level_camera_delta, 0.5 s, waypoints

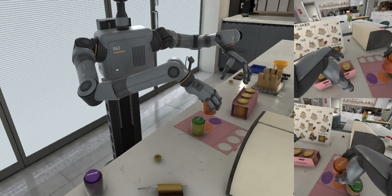R 241 459 841, 37 87 33, 65 1 -76, 51, tips 17 11 123, 26 78 125, 6 78 125, -15 72 121. L 388 423 1002, -29 87 -40, -80 0 59, 90, tips 17 7 124, 28 -100 125, 6 -100 125, -17 -99 121. Base. Camera 587, -2 45 89, 100 5 0

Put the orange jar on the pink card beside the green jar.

R503562502500500499486t503520497i499488498m500492498r500500500 L498499500500500500499i500501500m500499500r500500500 B500500500
